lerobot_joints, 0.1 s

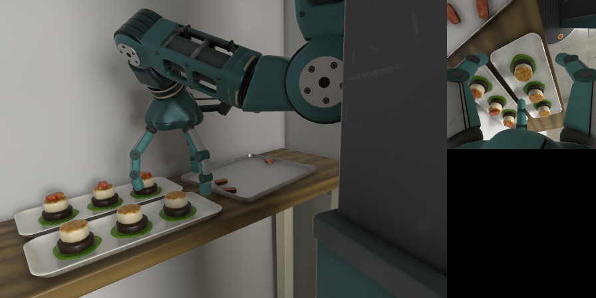R joints -44 -8 120 -41 -103 -109, 309 124 71, -1 0 -100, -77 64 1, 127, tips 0 -71 153, 62 36 153, -62 36 153. Torso joints 845. Base. Camera -237 245 255, 91 -35 -24, -37 -93 -5
{"j1.pos": -43.8, "j2.pos": -7.8, "j3.pos": 119.9, "j4.pos": -40.6, "j5.pos": -102.9, "j6.pos": -109.4, "grip.pos": 86, "thumb_x.pos": 0.0, "thumb_y.pos": -71.4, "thumb_z.pos": 152.7, "index_x.pos": 62.3, "index_y.pos": 36.0, "index_z.pos": 152.6, "middle_x.pos": -62.0, "middle_y.pos": 35.8, "middle_z.pos": 152.6, "t1.pos": 845.0, "forward.pos": 0.0, "left.pos": 0.0, "turn_left.pos": 0.0}

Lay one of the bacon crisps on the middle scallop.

{"j1.pos": -38.4, "j2.pos": -8.0, "j3.pos": 120.2, "j4.pos": -39.5, "j5.pos": -98.9, "j6.pos": -114.0, "grip.pos": 74, "thumb_x.pos": 0.0, "thumb_y.pos": -66.4, "thumb_z.pos": 152.7, "index_x.pos": 52.3, "index_y.pos": 30.0, "index_z.pos": 152.6, "middle_x.pos": -52.0, "middle_y.pos": 29.8, "middle_z.pos": 152.6, "t1.pos": 845.0, "forward.pos": -0.1, "left.pos": 0.0, "turn_left.pos": 0.0}
